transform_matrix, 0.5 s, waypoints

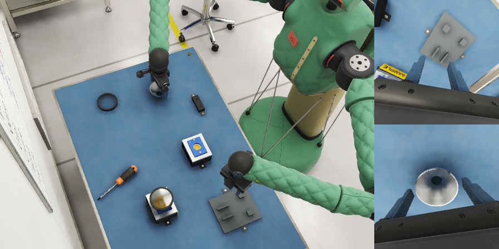R 715 -214 50, 0 0 -100, 0 -100 0, 102. L 717 383 172, 0 0 -100, -28 96 0, 48. Base. Camera 1253 829 1766, -28 -41 -87, -87 49 5
right matrix: 1.000 0.000 0.000 0.715 0.000 -1.000 0.000 -0.214 0.000 0.000 -1.000 0.050; gripper: 0.102
left matrix: -0.959 -0.282 -0.003 0.717 -0.282 0.959 0.001 0.383 0.003 0.002 -1.000 0.172; gripper: 0.048
base: 0.000 0.000 0.000

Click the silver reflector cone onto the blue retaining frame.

right matrix: 1.000 0.000 0.001 0.715 0.000 -1.000 -0.001 -0.214 0.001 0.001 -1.000 0.048; gripper: 0.075
left matrix: -0.959 -0.282 -0.003 0.717 -0.282 0.959 0.001 0.384 0.002 0.002 -1.000 0.172
